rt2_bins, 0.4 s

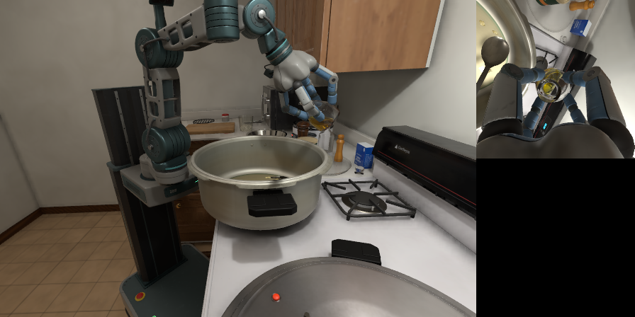R 596 223 1184, 35 53 -77, 79 27 54, 56, tips 0 -40 157, 31 0 157, 0 35 157, -44 0 157. Camera 875 -348 1276, -67 65 -35, 71 71 -5

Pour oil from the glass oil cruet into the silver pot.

0 132 144 126 143 168 90 190 128 128 128 128 128 128 128 128 128 128 128 128
